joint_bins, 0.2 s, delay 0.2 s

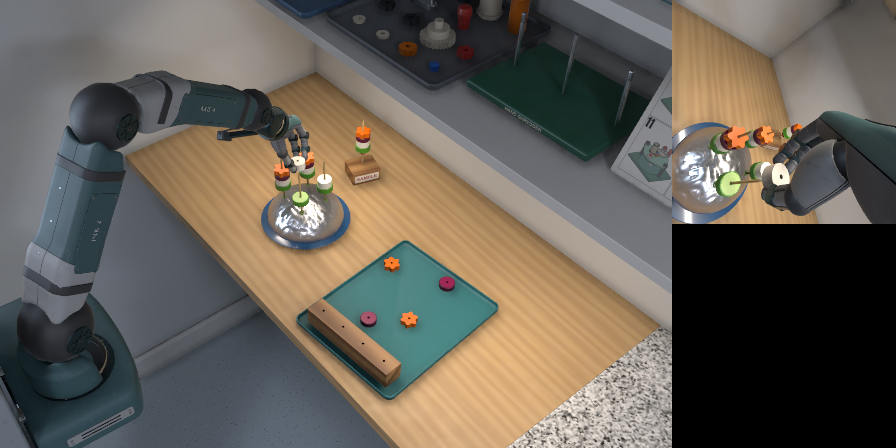R joints -20 26 99 15 -23, 636 215 219, 17 -19 -97, 78 63 1, 24, tips 15 26 124, 21 65 125, 4 65 125. Torso joints 676. Camera -37 -920 1316, 40 59 -70, 82 -57 -1

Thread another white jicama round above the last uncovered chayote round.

128 132 130 123 128 23 128 128 128 128 128 128 128 128 128 128
